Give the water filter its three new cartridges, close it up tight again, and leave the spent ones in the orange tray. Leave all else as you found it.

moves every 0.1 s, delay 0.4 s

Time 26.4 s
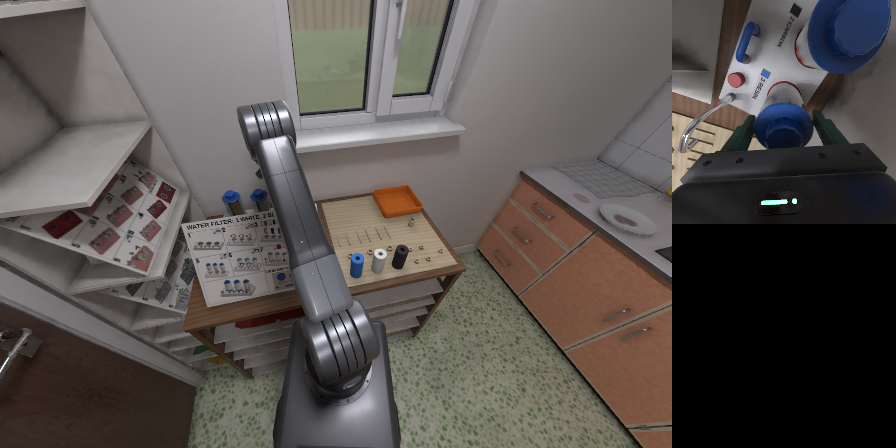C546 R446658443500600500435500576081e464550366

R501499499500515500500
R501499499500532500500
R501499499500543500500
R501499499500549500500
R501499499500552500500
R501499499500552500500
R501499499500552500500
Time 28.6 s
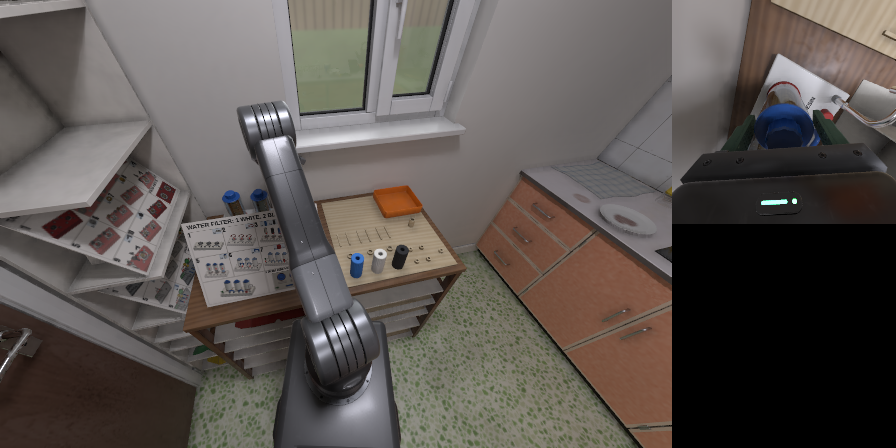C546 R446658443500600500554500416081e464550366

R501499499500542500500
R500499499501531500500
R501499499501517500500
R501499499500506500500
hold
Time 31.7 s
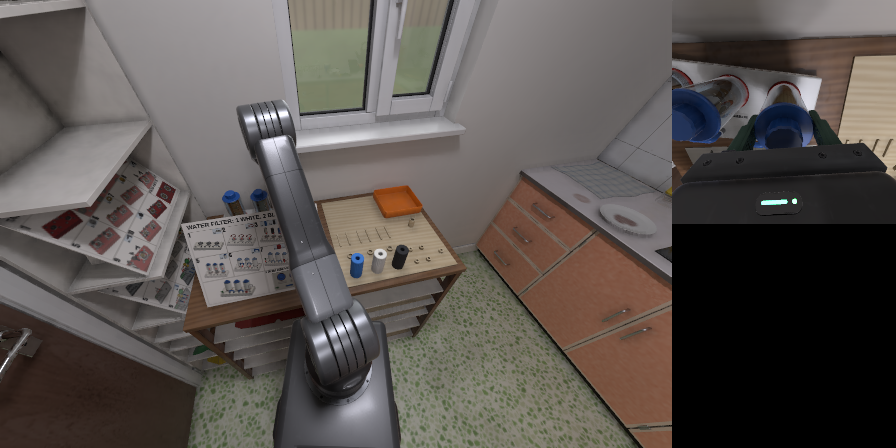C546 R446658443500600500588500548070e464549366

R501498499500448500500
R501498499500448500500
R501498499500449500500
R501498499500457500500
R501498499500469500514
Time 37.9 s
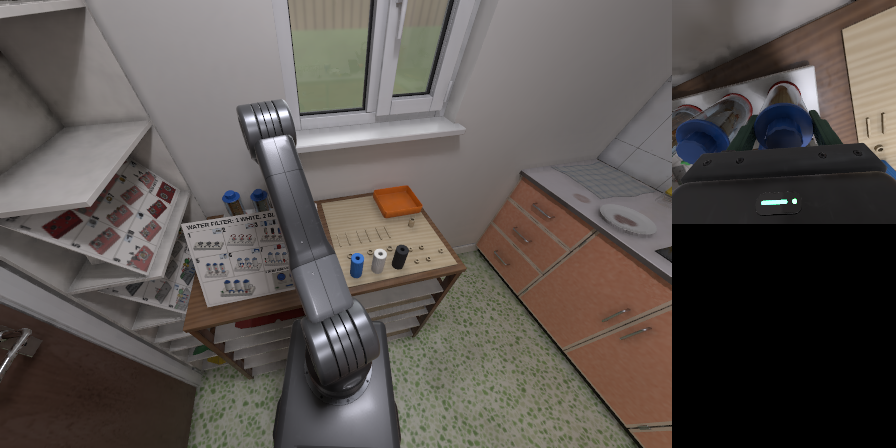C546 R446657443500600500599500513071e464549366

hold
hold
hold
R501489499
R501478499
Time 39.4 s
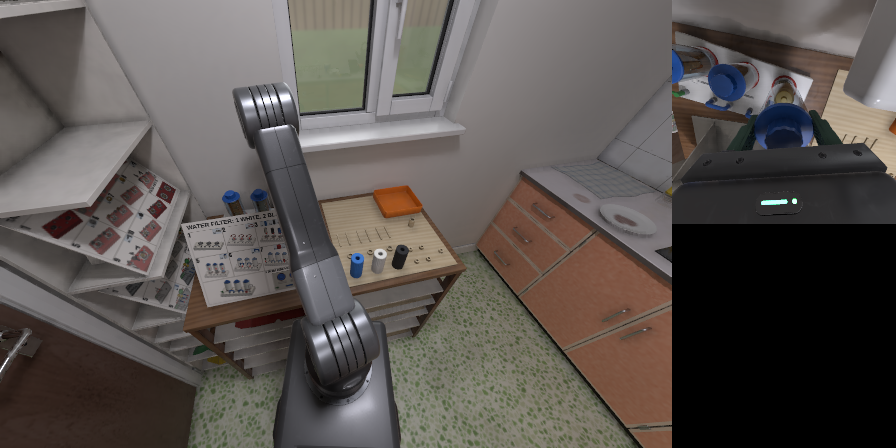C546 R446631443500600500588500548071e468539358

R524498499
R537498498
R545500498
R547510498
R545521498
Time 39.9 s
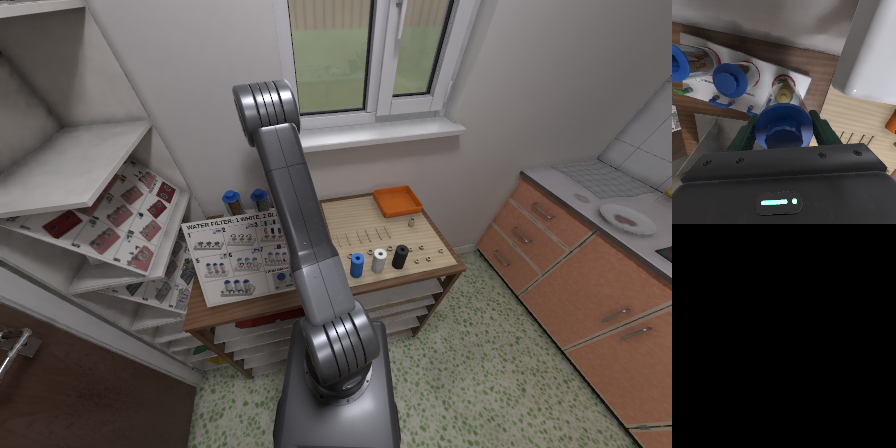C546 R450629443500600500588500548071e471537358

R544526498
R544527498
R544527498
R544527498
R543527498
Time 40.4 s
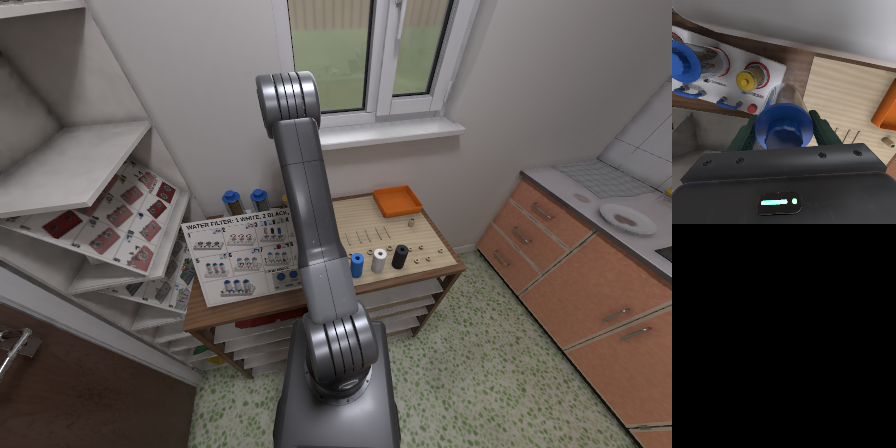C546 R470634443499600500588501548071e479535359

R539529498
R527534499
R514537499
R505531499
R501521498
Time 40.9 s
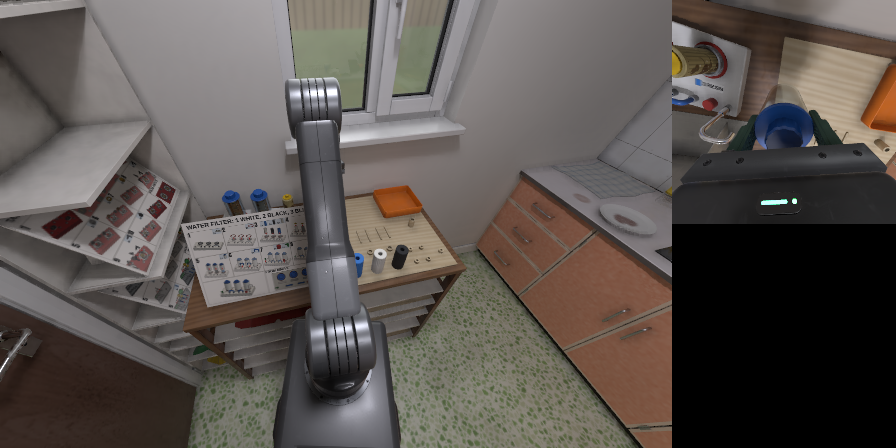C546 R496652442499600500588501548071e491541367

R500513498
R500509499
R500505499
hold
hold
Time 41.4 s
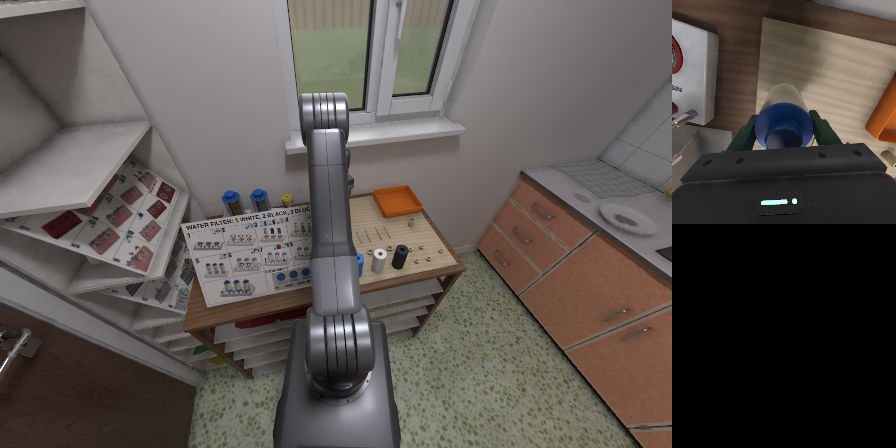C546 R502667442500600500588500548071e493547373

R500501499500500500517
hold
hold
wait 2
R500499499
R500493499
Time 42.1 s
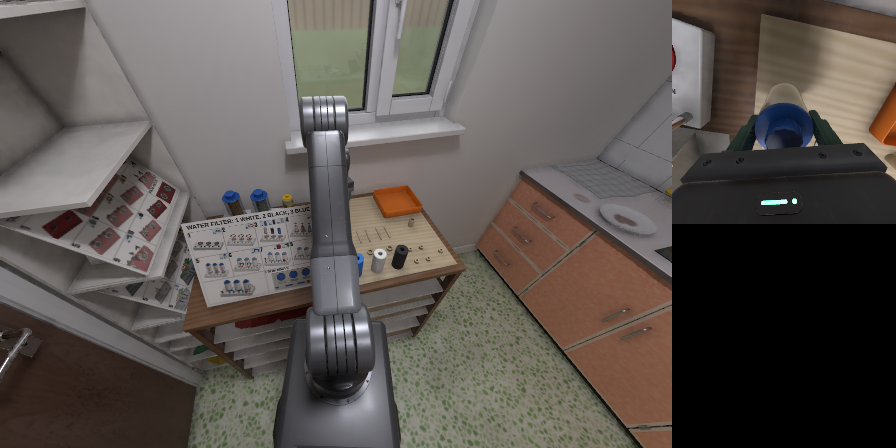C546 R502669442500600500588500548072e492549374

R500482499
R500467499
R500454499
R495451499500500500478
R486454500
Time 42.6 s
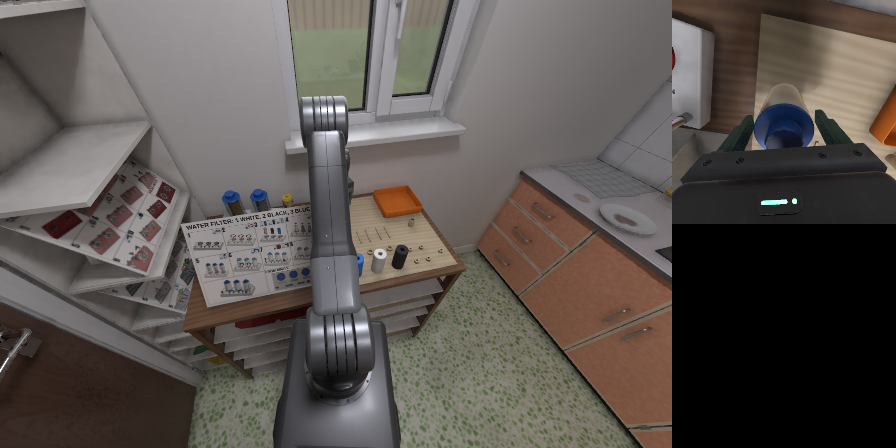C546 R502668442500600500588500548088e492547372

R474466500
R462481500
R453493500
R449502500
R447506500
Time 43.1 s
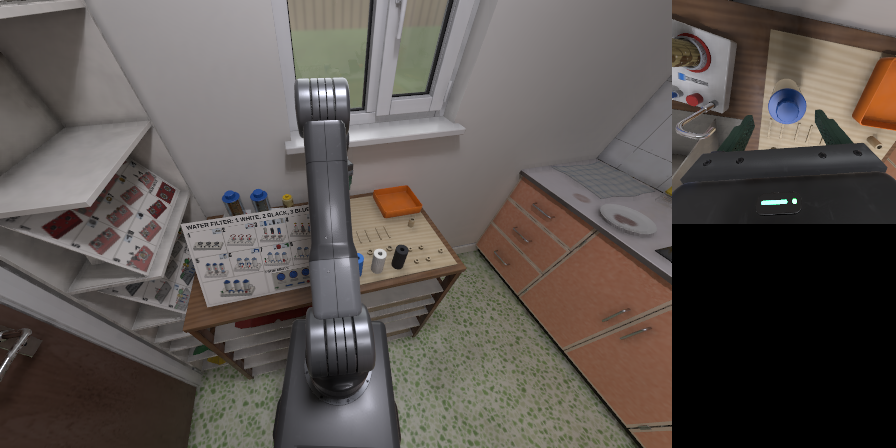C546 R497645442500600500588500548088e490537363

R446507500
R447507500
R448507500
R455506500
R466504499
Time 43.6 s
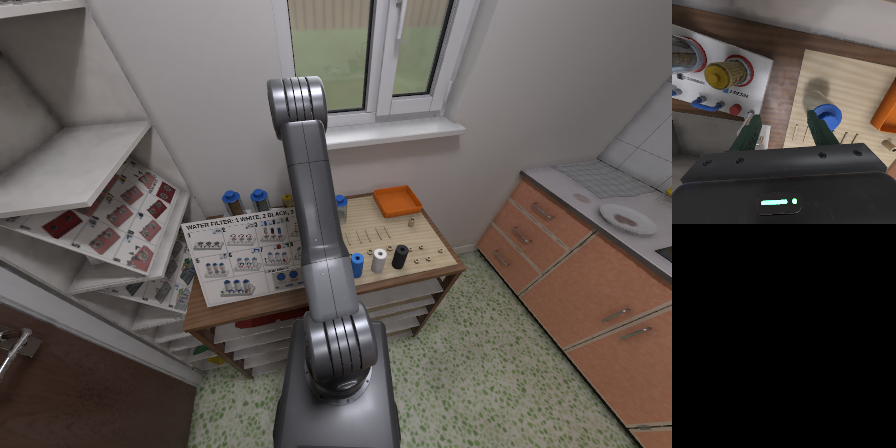C546 R471644443500600500588500548066e477539362

R480502499
R492501499
hold
hold
R501510499
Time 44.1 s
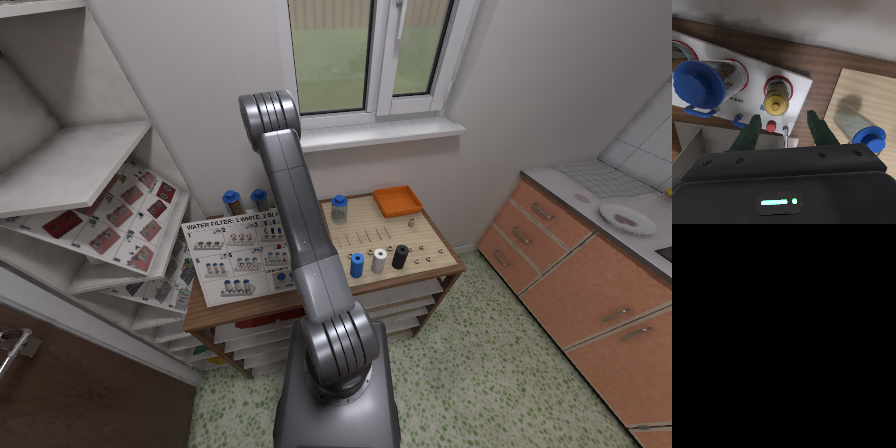C546 R447647443500600500588500548066e466545363

R501523499
R501533499
R501536499
R501531499
R501521499
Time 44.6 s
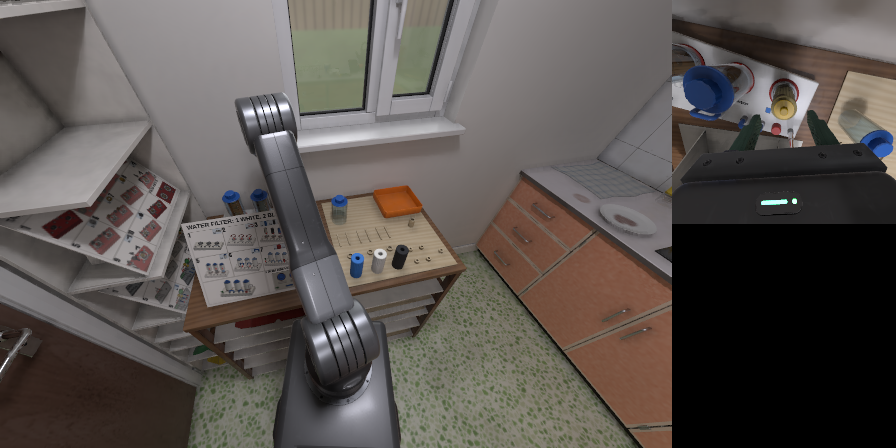C546 R446649443500600500588500548066e465546364

R501509499
R501501499
hold
R501499499500500500460
R501499499500500500460
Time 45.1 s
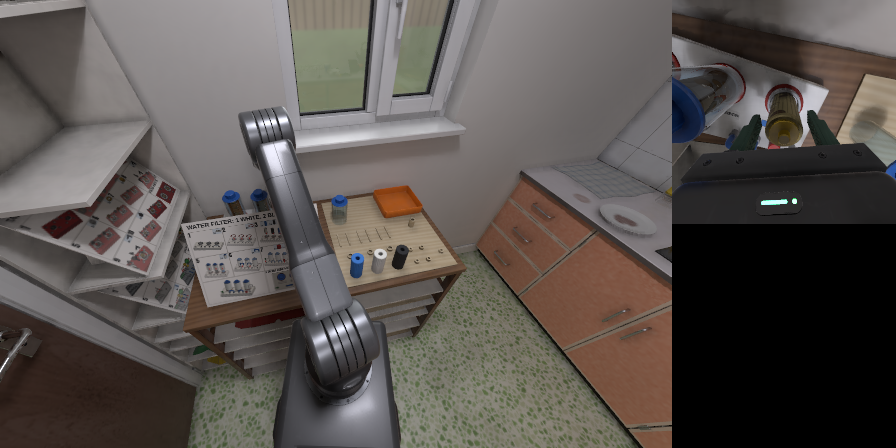C546 R446667443500600500588500548066e463554369

R501499499500500500460
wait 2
R501499499500500500460
R501499499500500500490
R501499499500500500490
R501493499500500500490
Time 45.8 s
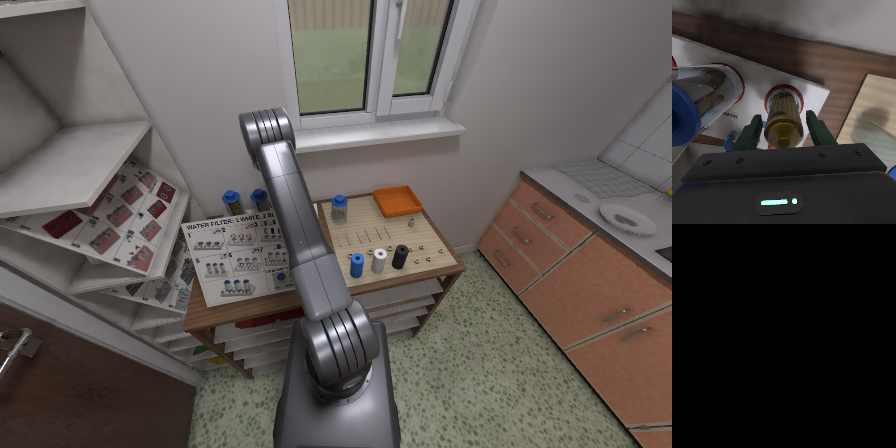C546 R446667443500600500588500548045e463554369

R501481499
R501472499
R501470499
R501478499
R501489499
R501497499
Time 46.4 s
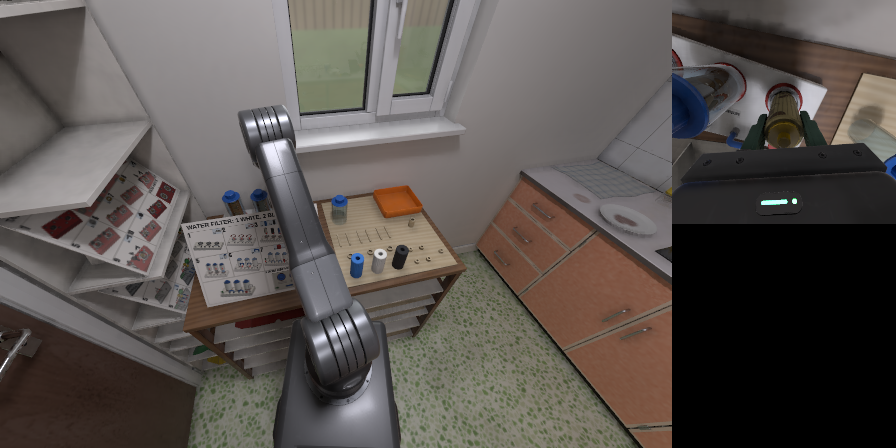C546 R446662443500600500588500548045e463552368

hold
hold
R511494499500496500500
R523489498500493500500
R536483497501490501500
R543479497500488500500
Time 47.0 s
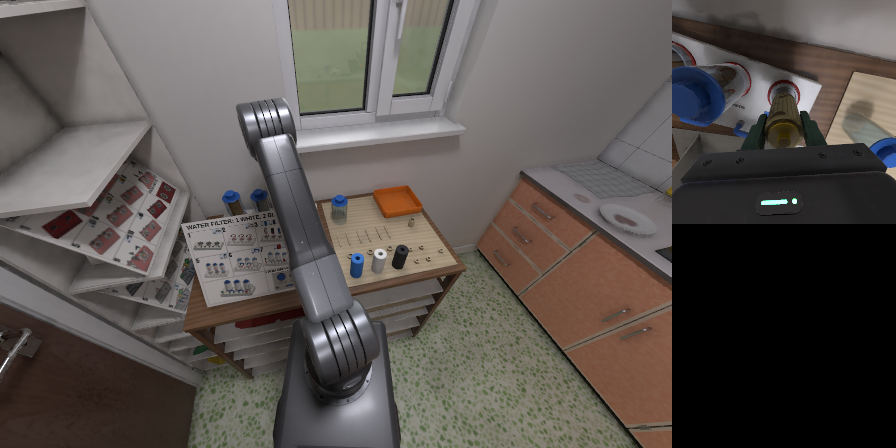C546 R446655443500600499588500548045e465548365

R548477498500488500500
R549478498500487500500
R549477498500487500500
R549477499500487499500
R550482499500487499500
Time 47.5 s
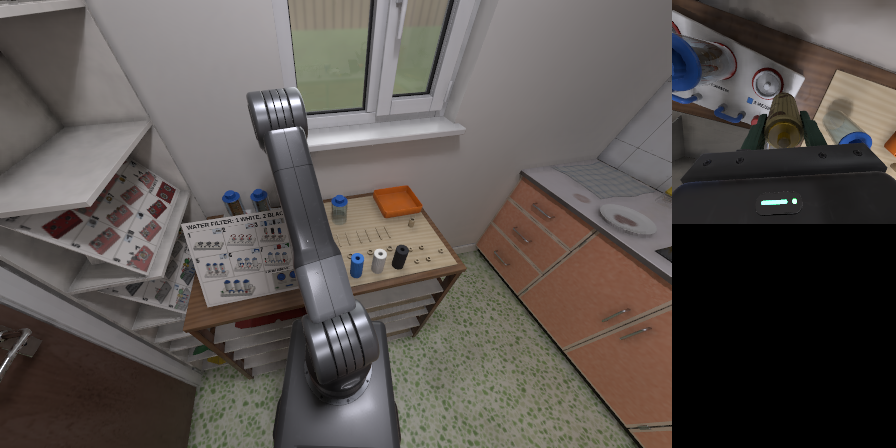C546 R462647442500600500578500562045e475540363

R551489500500487500500
R552494501500487500500
R553497502500488500500
R553500503500488500500
R552502504500487499500
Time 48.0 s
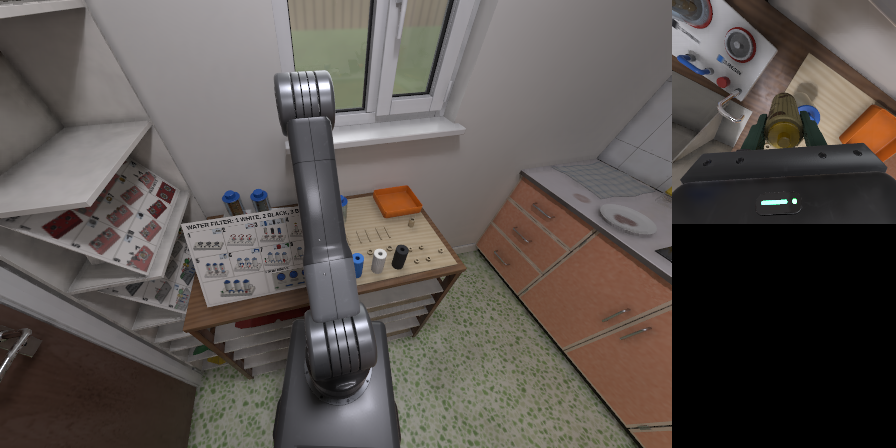C546 R489637442500600500561500580045e489534361

R551506505500487499500
R551510506500487500500
R551512507501487500500
R550513507501487500500
R549512508500487499500
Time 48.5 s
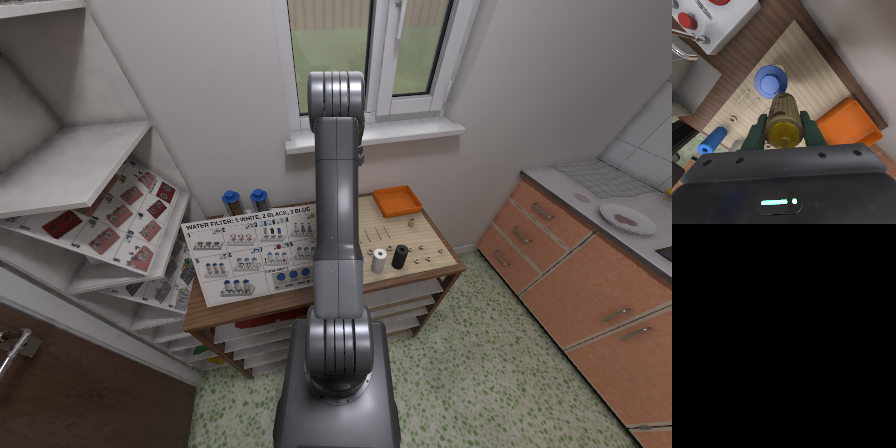C546 R515637444500600499542501591045e500536363

R549512510500488499500
R549512511501488500500
R549512511501487500500
R549512511500487500500
R549513512500487499500
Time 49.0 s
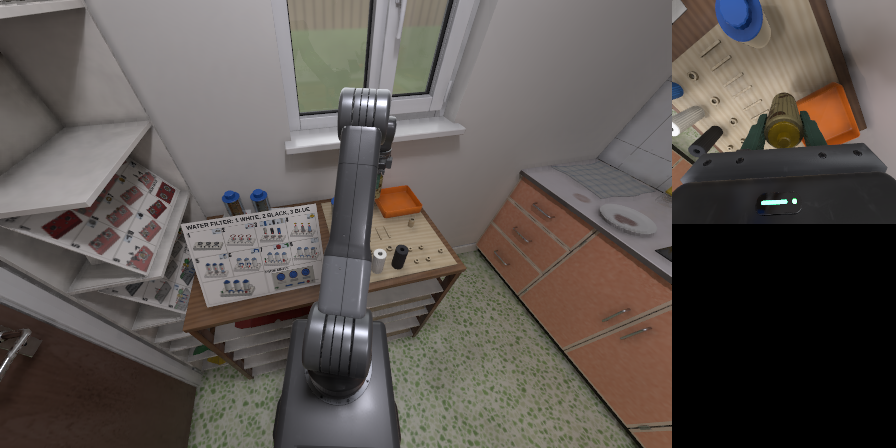C546 R545644450500600499515501599045e517548372

R548512513501487499500
R545511512501488500500
R536509509500490500500
R524506506500492500500
R511501503501495499500
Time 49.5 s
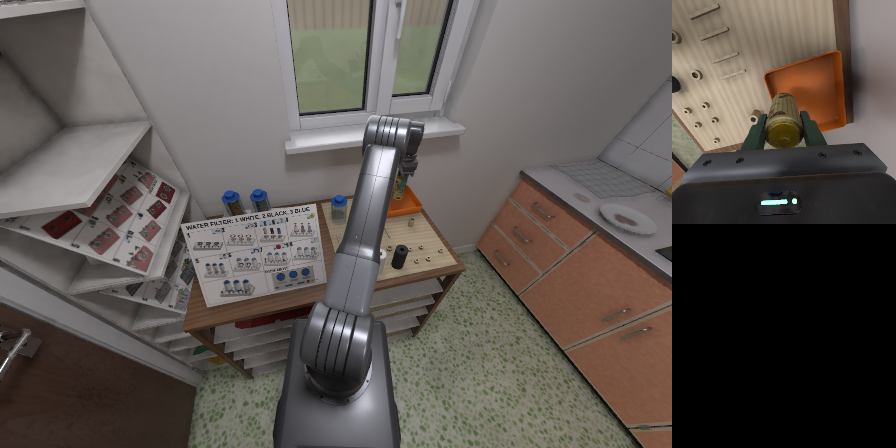C546 R573652457500600499491501600045e532567380

hold
R499498499
hold
R499500498
R497507496
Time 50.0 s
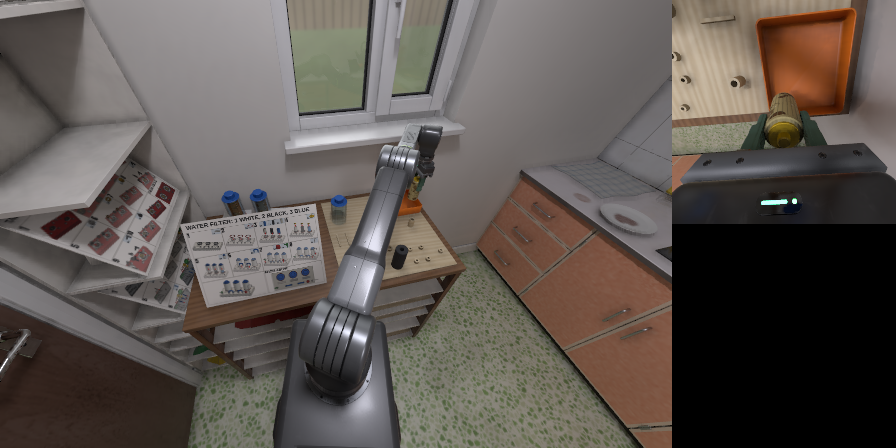C546 R587656461500600500476500597045e538581383

R496516495
R496526496
R498531498500500500500
R499526499
R499518499
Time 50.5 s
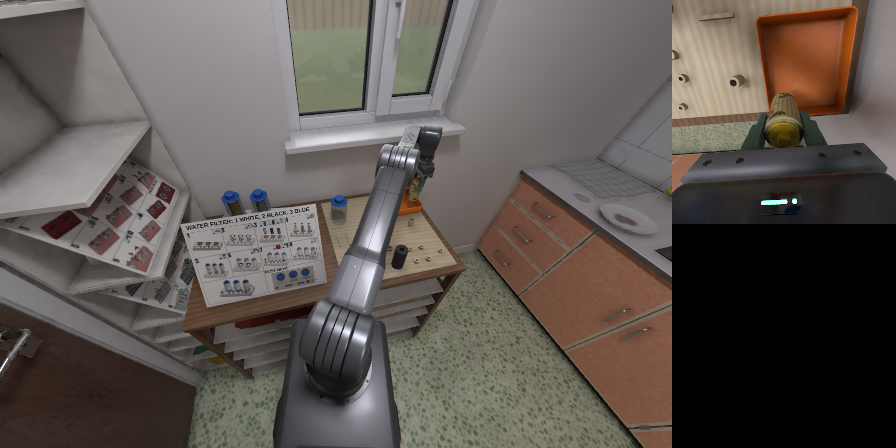C546 R587659460500600500476500597045e538581383

R499511498
R499508498
R499503499
hold
hold
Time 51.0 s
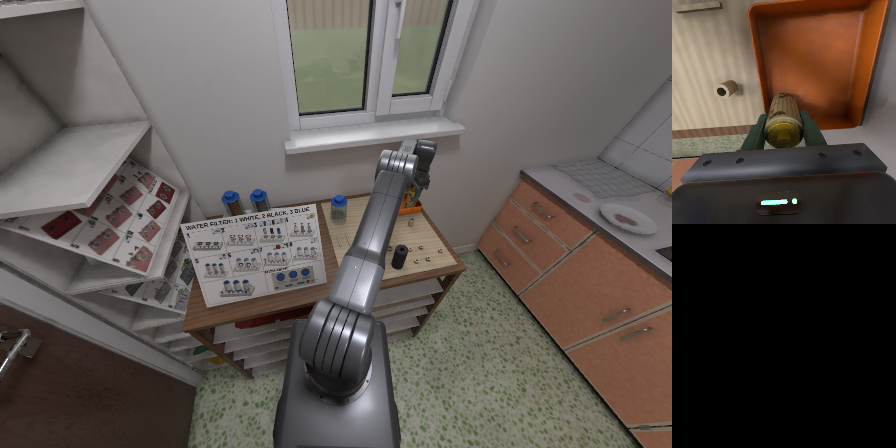C546 R586672460500600500476500597045e539586384

R499501499500500500514
R499501499500500500511
hold
hold
R499492499
R499481499
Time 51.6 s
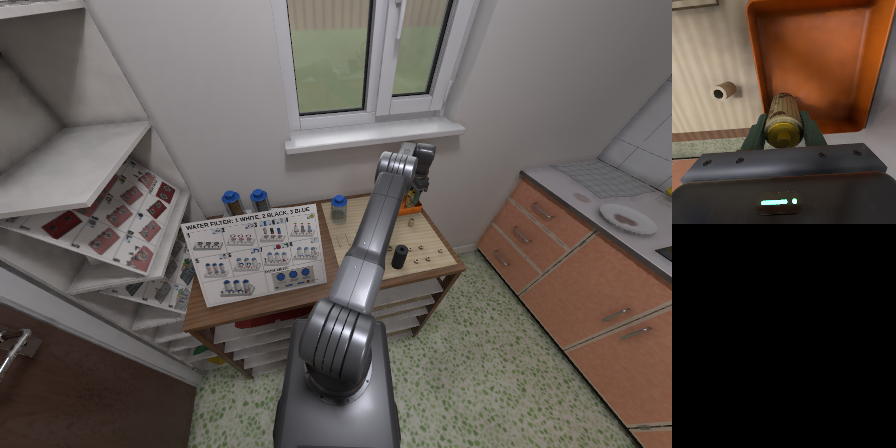C546 R586674460500600500476500597045e539587385

R500473499
R500472499
R500479499
R499490498
hold
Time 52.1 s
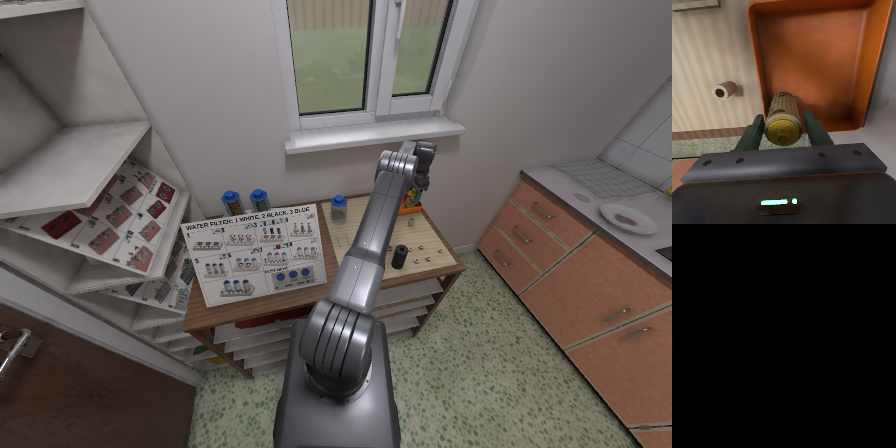C546 R586669460500600500476500597057e539584384

hold
R499499499500500500503
R499499499500500500503
R499499499500500500460
R499499499500500500460
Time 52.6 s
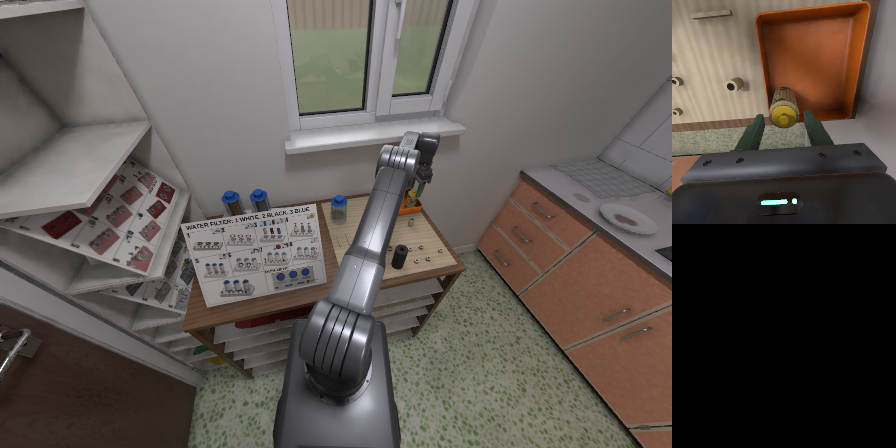C546 R587663460500600500476500597057e539581383

R499499499500500500460
R499499499500500500460
R499499499500500500470
hold
hold
hold
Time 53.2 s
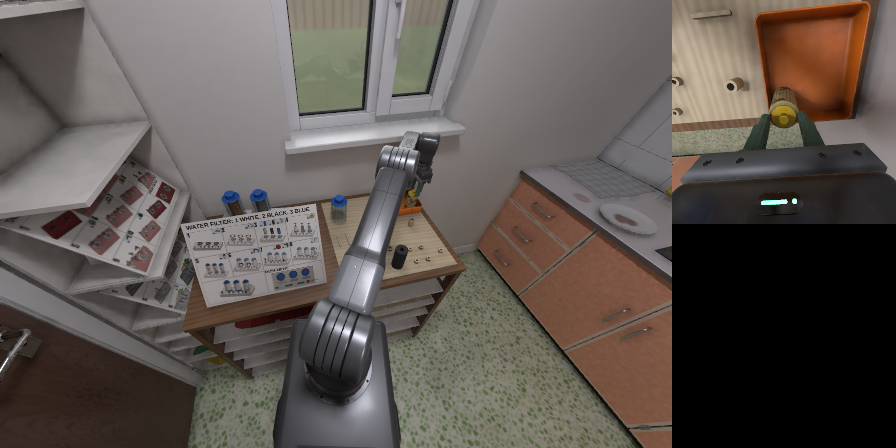C546 R587663460500600500476500597020e539582383

R499496499
R499489499
R499484499
R499483498
R499488498
R499494499
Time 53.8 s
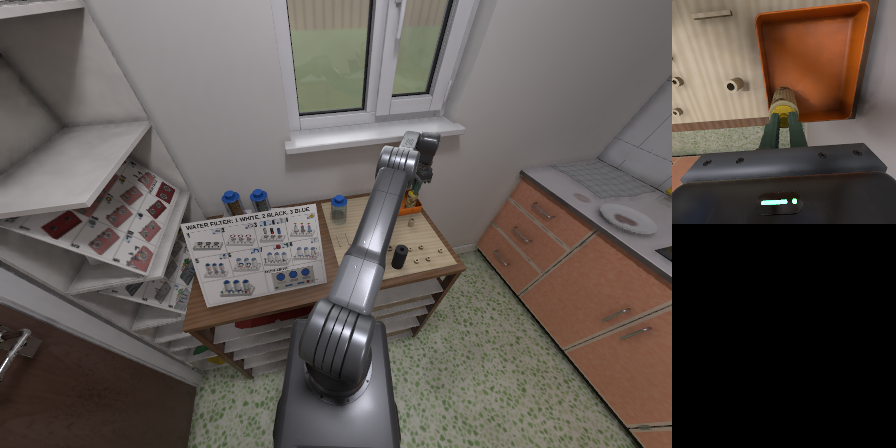C546 R587662460500600500476500597013e539582383

hold
hold
hold
hold
hold
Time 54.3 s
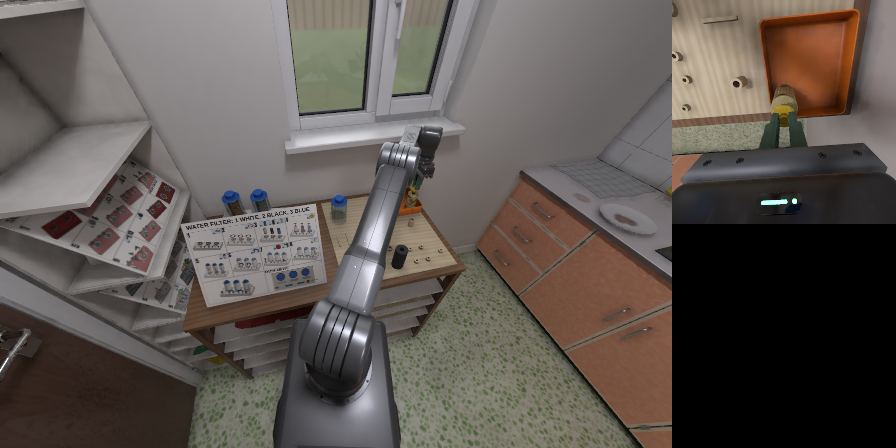C546 R587656460500600500476500597013e538579383

R497498498
hold
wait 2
R492499491
R484498481
R476495470
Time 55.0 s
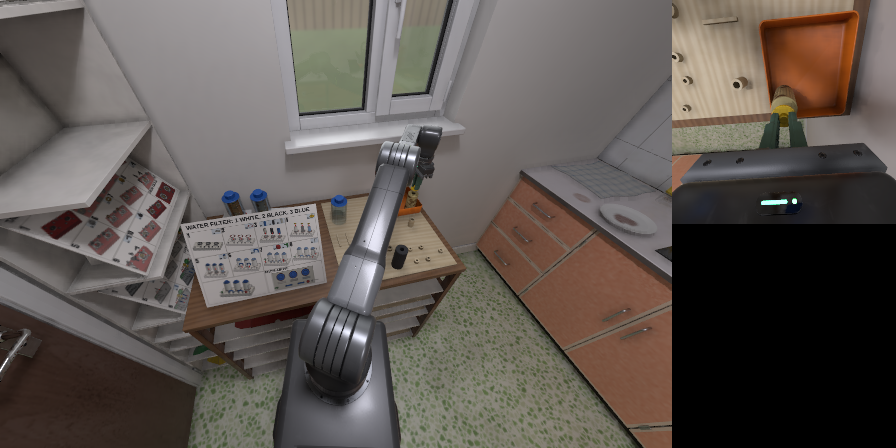C546 R586656460500600500476500597013e538578382

R470496462
R467497459
R467497458
R467497458
R467497458
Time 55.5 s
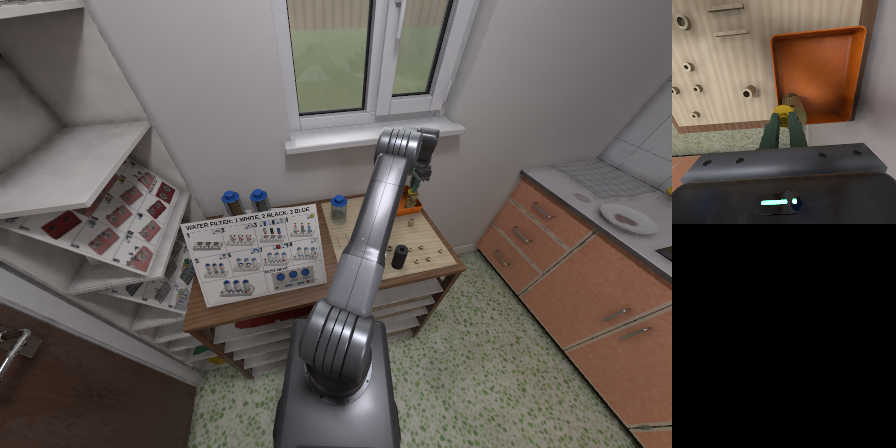C546 R580656452500600500476500597013e535565378

R467498458
R467497458
R467497458
R468497458
R467498459
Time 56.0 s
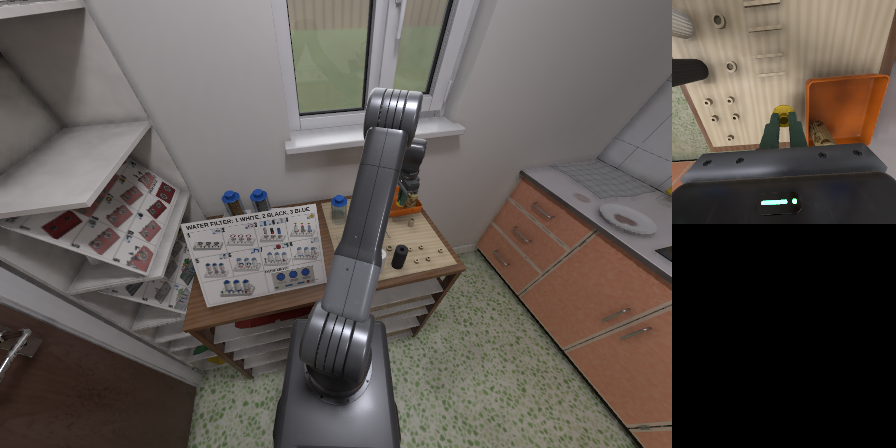C546 R561654428500600500476500597013e523538362

R467497459
R468497458
R468497458
R468498458
R467498458
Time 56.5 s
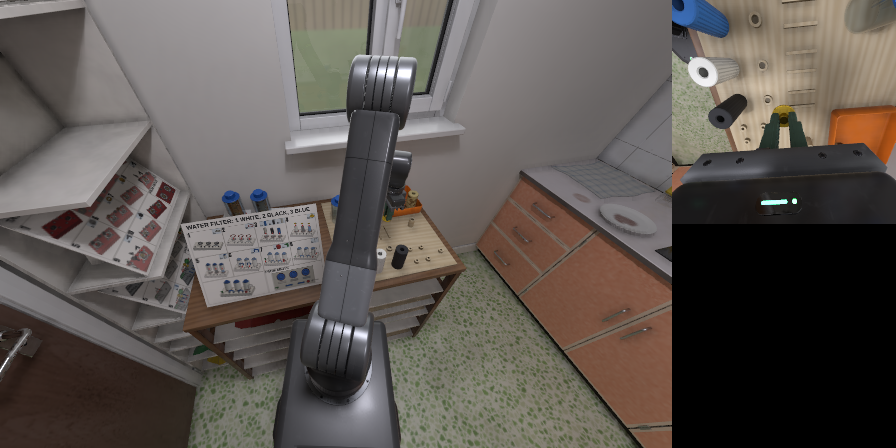C546 R546654408500600500476500597013e516527352

R468498459
R470497461
R476498469
R484499478
R492499489
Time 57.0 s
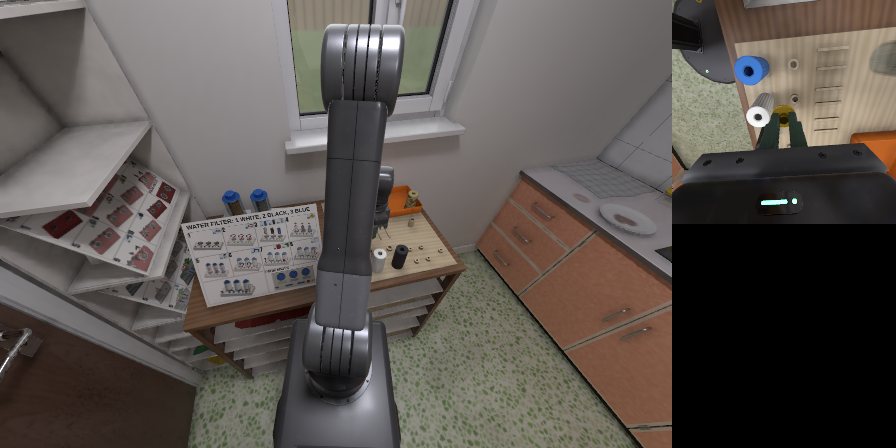C546 R528653385500600500476500597013e506517338

hold
R500500499
hold
hold
hold
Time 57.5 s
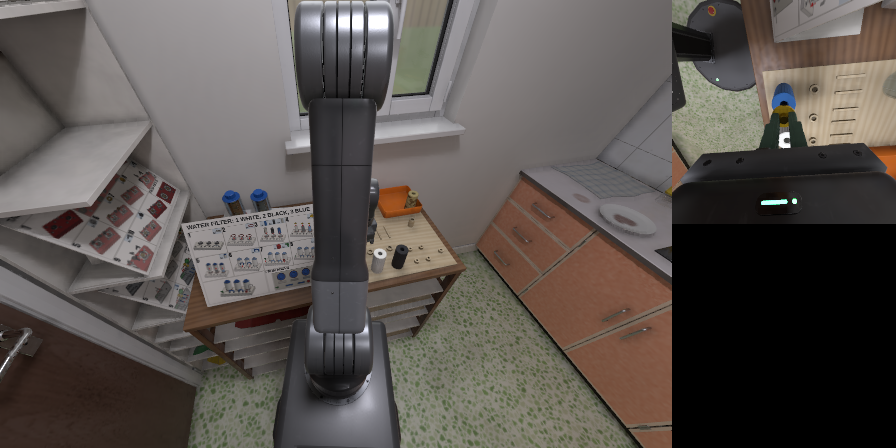C546 R518652371500600500476500597013e501513328

hold
R500500500
hold
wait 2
R500511499
R500522499
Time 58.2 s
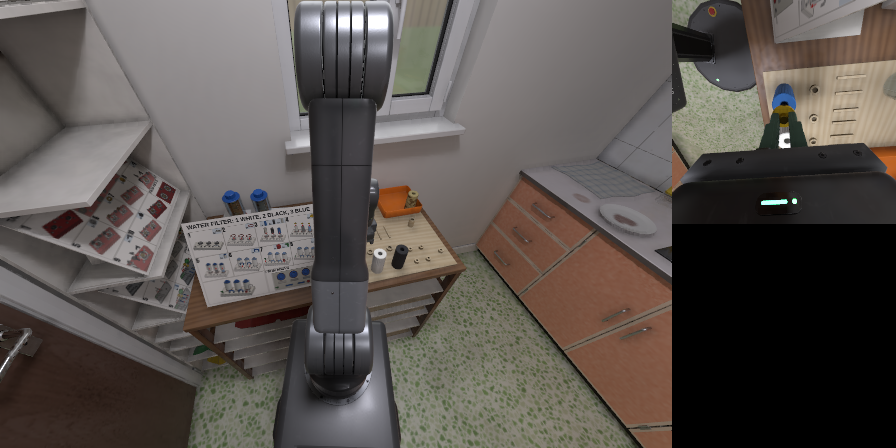C546 R518652371500600500476500597013e501513328

R500523500
R500518500
R500513499
R500509499
R500505499
hold
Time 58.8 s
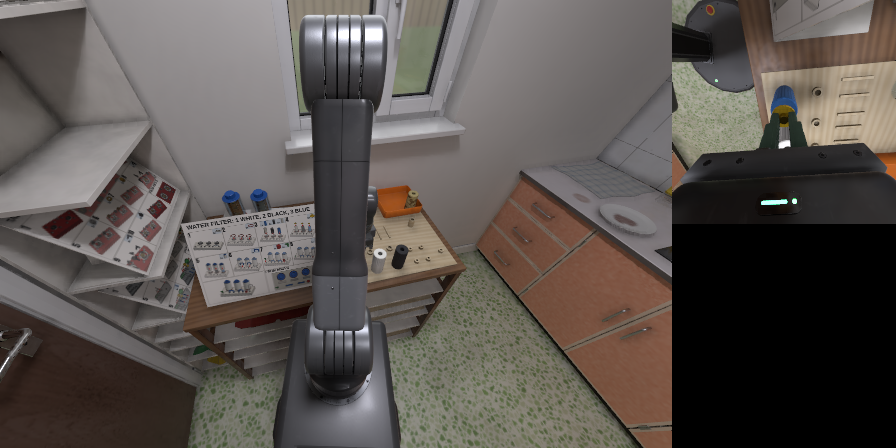C546 R518660371500600499476501597013e501517338

hold
R500501499500500500540
R500501499500500500540
R500501499500500500540
R500501499500500500540
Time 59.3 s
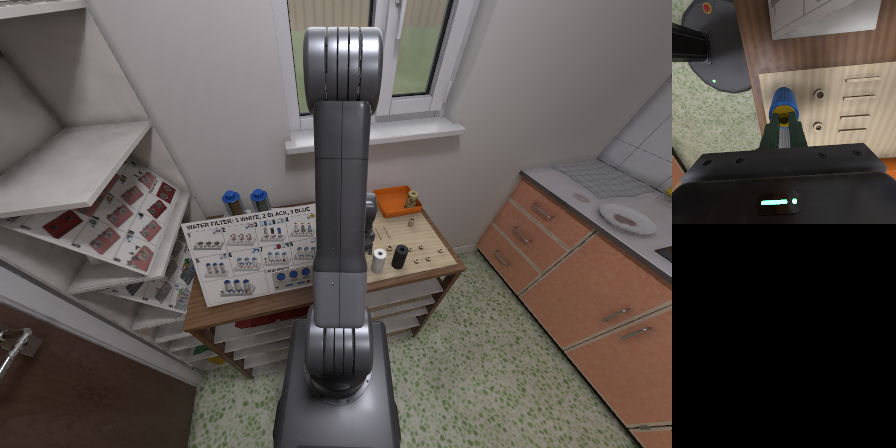C546 R518664371500600500476500597013e501519341

R500501499500500500540
R500500500500500500522
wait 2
R499506499
R499518499
R499524499
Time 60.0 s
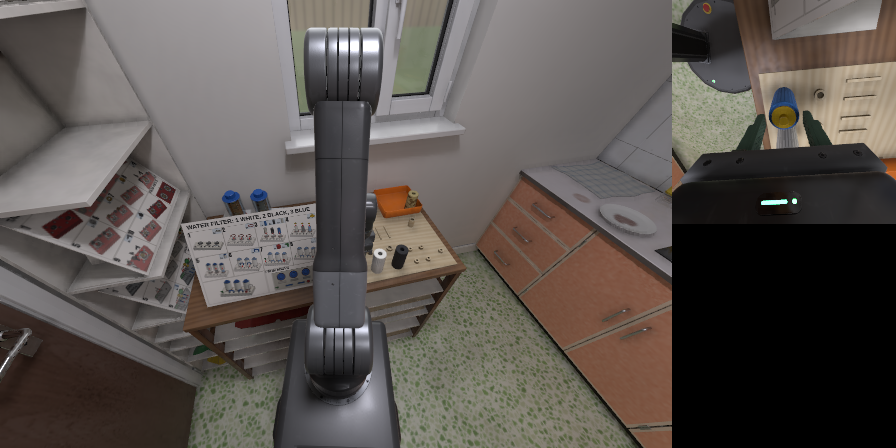C546 R518664371500600500476500597062e501519341

R499523499
R500516499
R500507499
hold
hold
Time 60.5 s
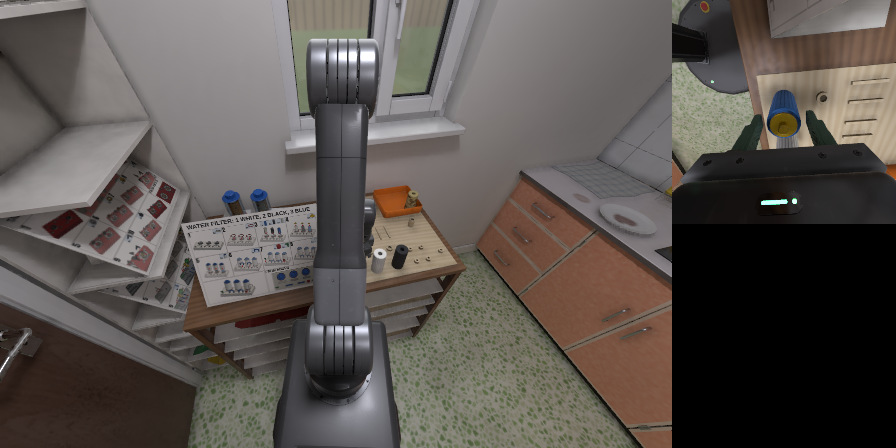C546 R517672371500600500476500597062e501525351

R500499499500500500460
R500499499500500500460
R500499499500500500460
R500500499500500500460
R500500499500500500490
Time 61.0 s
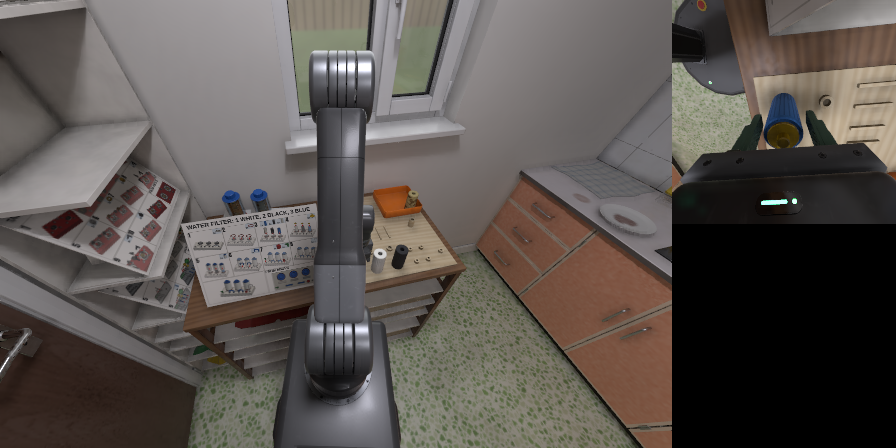C546 R517675371500600500476500597062e501527353

R500500499500500500490
R500495499500500500490
R500486499
R500480499
R500478499
R500483499
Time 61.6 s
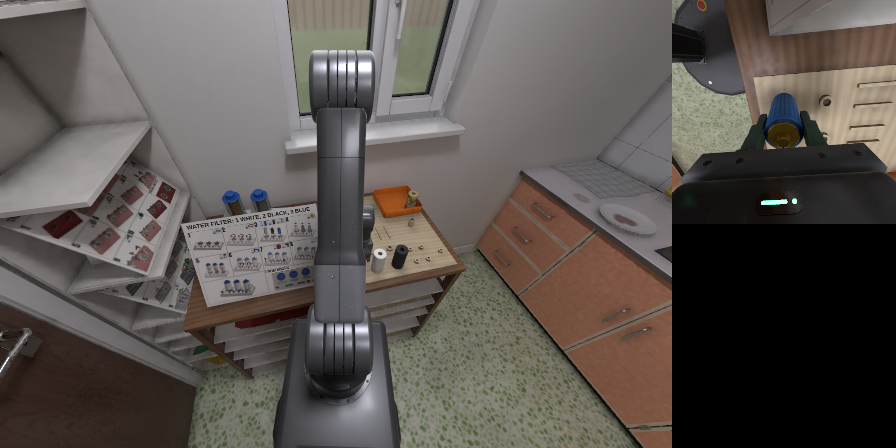C546 R517674371500600500476500597046e501527353

hold
hold
hold
hold
R498494509500504500500
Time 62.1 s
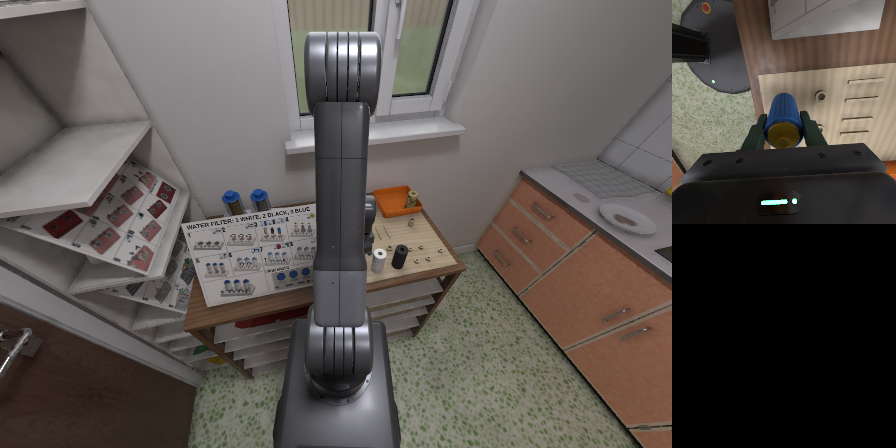C546 R517666371500600500476500597046e501520343

R496488520500508500500
R494482532500512500500
R491478540500514500500
R488476544500515500500
R486475543500515500500
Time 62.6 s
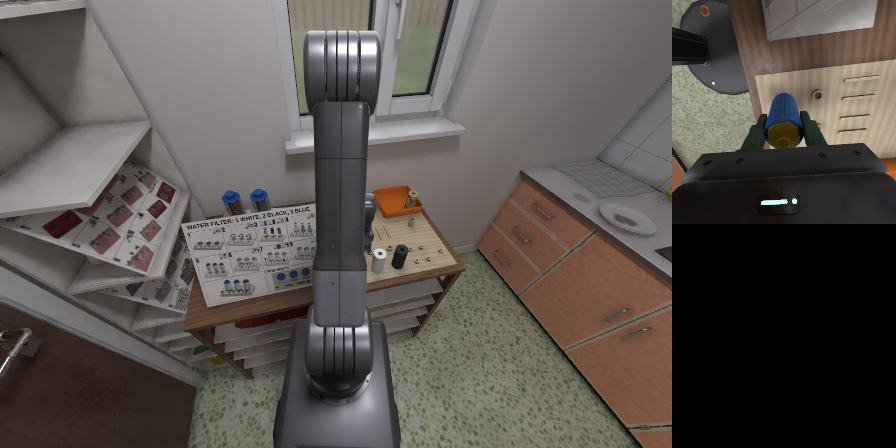C546 R517663375500600500482500598046e501520342

R482474541501515500500
R477473538501515500500
R473472534500515500500
R469472532500515500500
R467472530501515500500
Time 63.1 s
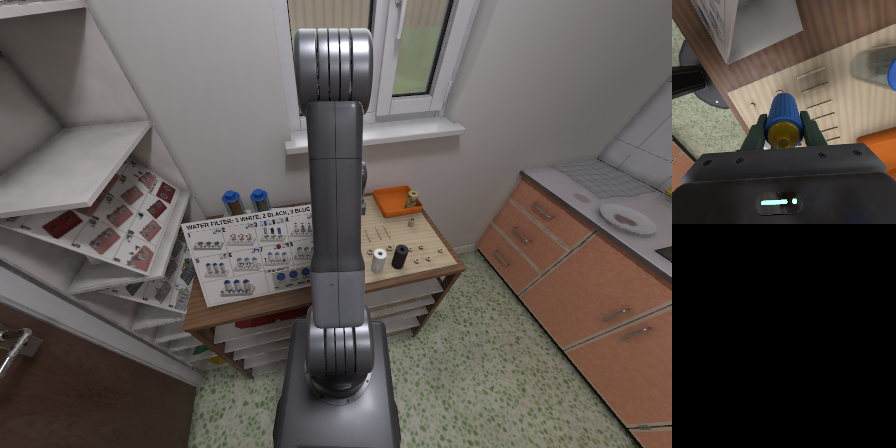C546 R509651398500600500510500599046e497519341

R466473528501515500500
R465474527500515501500
R464477526500515501500
R461486526500516500500
R458496526500515500500
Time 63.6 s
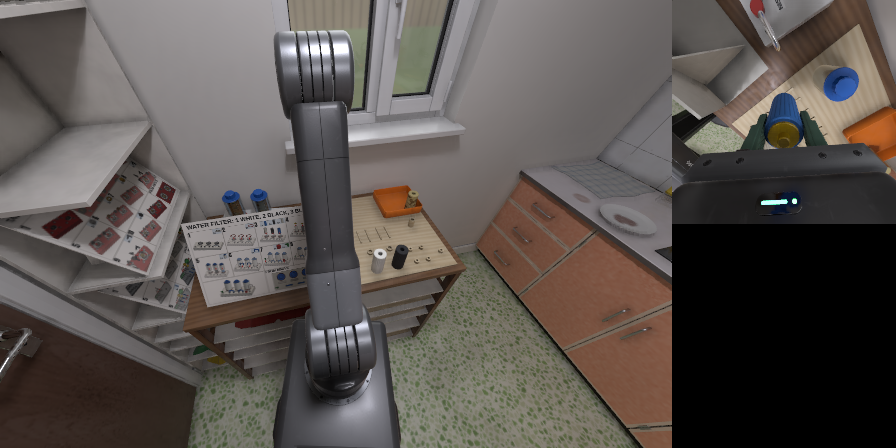C546 R494637414501600500536500593046e492520342

R458506525500515500500
R461515522501515501500
R464524520501515501500
R465529518501515500500
R465532517500515500500
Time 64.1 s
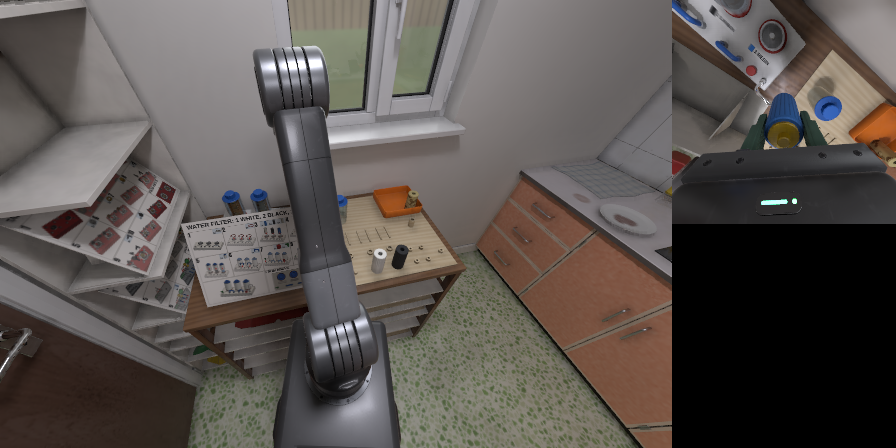C546 R473630429500600499561500579046e483525347

R467530516500515501500
R474524513501513501500
R483516508501509500500
R492507503501505500500
hold
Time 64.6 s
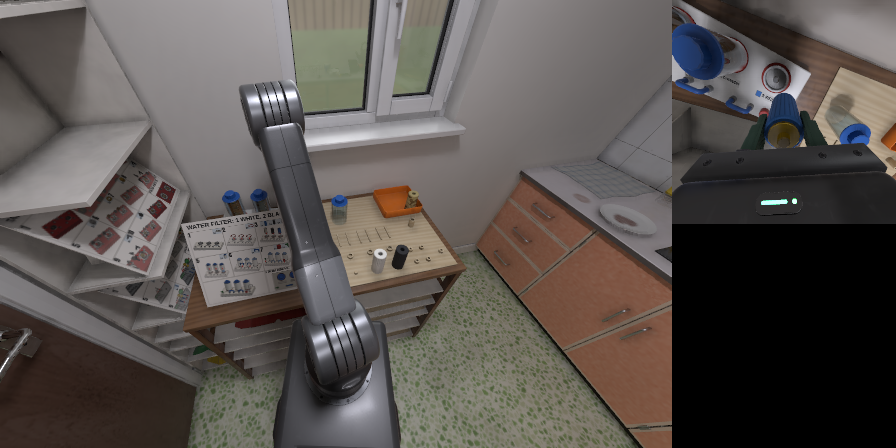C546 R452645439500600499581500558046e470539359

R501498499
hold
hold
hold
R502499499
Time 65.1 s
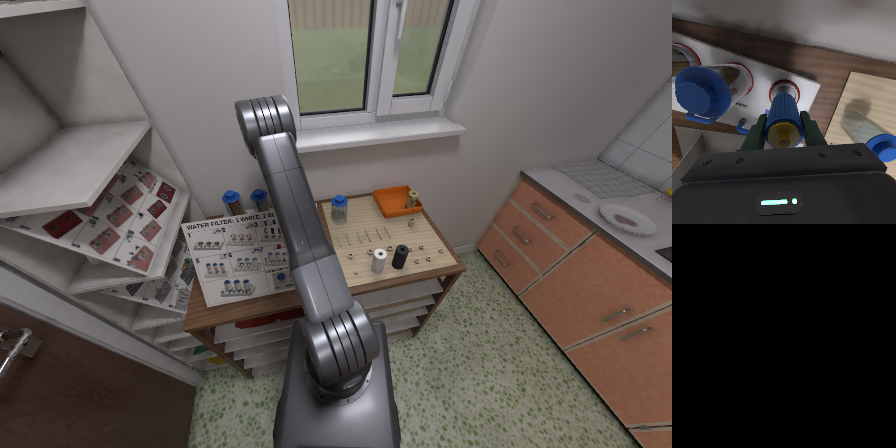C546 R446651443500600500588500548046e465546364

R502498499
R502498499
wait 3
R501510499
R501521499
R501522499
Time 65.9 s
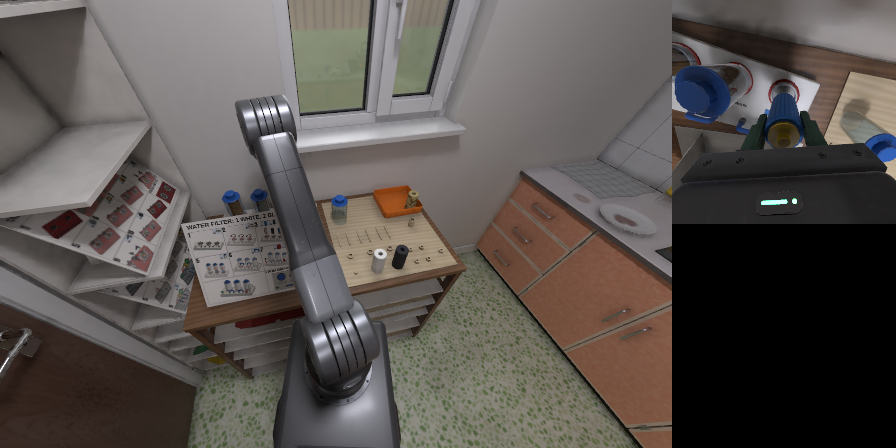C546 R446651443500600500588500548046e465546364

R501517499
R501515499
R500514499
R501513499
R501512499
